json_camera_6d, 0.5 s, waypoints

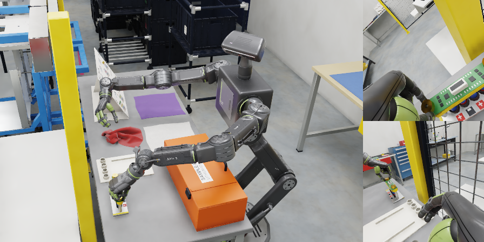R -344 8 1987, 52 86 -5, -61 32 -73, 40, tips 15 19 125, 24 74 125, 7 74 125, -10 40 66, -22 39 59. L -251 311 1629, -5 83 55, 97 -10 23, 8, tips 18 -31 124, 15 -63 125, 7 -45 63, -10 -43 56, -22 -42 51. Base. Camera 1257, 3 -83 -55
{"right": {"position": [-0.344, 0.008, 1.987], "rotation": [0.606, -0.409, -0.682, -0.606, 0.318, -0.729], "gripper": 0.040, "thumb": [0.015, 0.019, 0.125], "index": [0.024, 0.074, 0.125], "middle": [0.007, 0.074, 0.125], "ring": [-0.010, 0.040, 0.066], "little": [-0.022, 0.039, 0.059]}, "left": {"position": [-0.251, 0.311, 1.629], "rotation": [-0.242, -0.543, 0.804, 0.969, -0.096, 0.227], "gripper": 0.008, "thumb": [0.018, -0.031, 0.124], "index": [0.015, -0.063, 0.125], "middle": [0.007, -0.045, 0.063], "ring": [-0.010, -0.043, 0.056], "little": [-0.022, -0.042, 0.051]}, "base": [0.000, 0.000, 0.000]}

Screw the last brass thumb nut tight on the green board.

{"right": {"position": [-0.344, 0.008, 1.987], "rotation": [0.606, -0.410, -0.682, -0.606, 0.319, -0.729], "gripper": 0.040, "thumb": [0.015, 0.019, 0.125], "index": [0.024, 0.074, 0.125], "middle": [0.007, 0.074, 0.126], "ring": [-0.010, 0.040, 0.065], "little": [-0.021, 0.039, 0.059]}, "left": {"position": [-0.250, 0.318, 1.636], "rotation": [-0.151, -0.555, 0.818, 0.988, -0.055, 0.145], "gripper": 0.000, "thumb": [0.020, -0.070, 0.104], "index": [0.022, -0.027, 0.105], "middle": [0.007, -0.045, 0.063], "ring": [-0.010, -0.043, 0.056], "little": [-0.022, -0.042, 0.051]}, "base": [0.000, 0.000, 0.000]}
